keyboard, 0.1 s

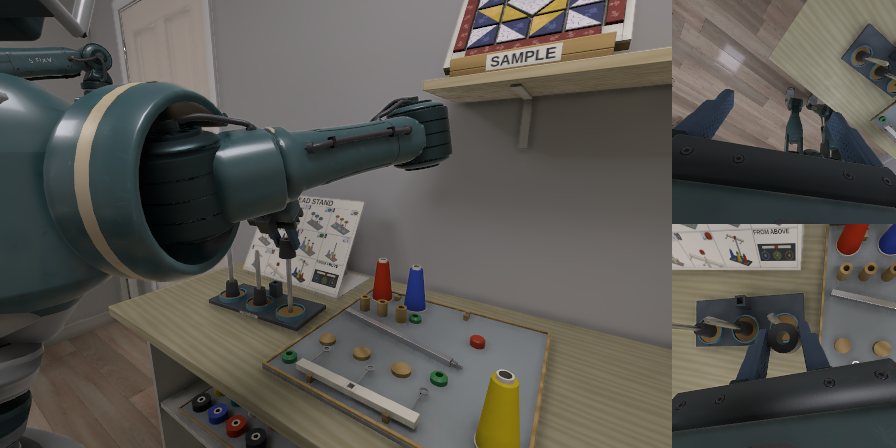R -113 201 713, 19 83 53, 94 1 -35, 33. L -581 -13 850, 0 100 0, 98 0 -20, 110. Base. Camera 1217, 0 22 98, 100 1 0

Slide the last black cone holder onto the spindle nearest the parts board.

R> x33
